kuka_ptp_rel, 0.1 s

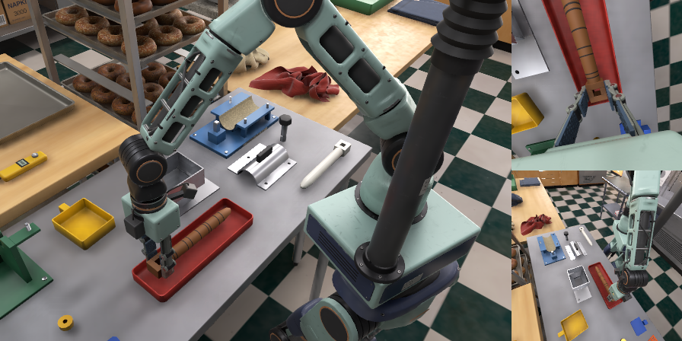R joints -50 40 25 105 -25 41 -21, 203 453 55, 0 0 -100, -94 -33 0, 35. Torso joints 410. Base. Camera -368 606 822, 63 -41 -66, -52 -86 5

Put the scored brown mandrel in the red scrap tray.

PTP_REL {A1 -0.36, A2 0.66, A3 -0.35, A4 -0.09, A5 -0.33, A6 -0.57, A7 0.32}
GRIP(23.6)
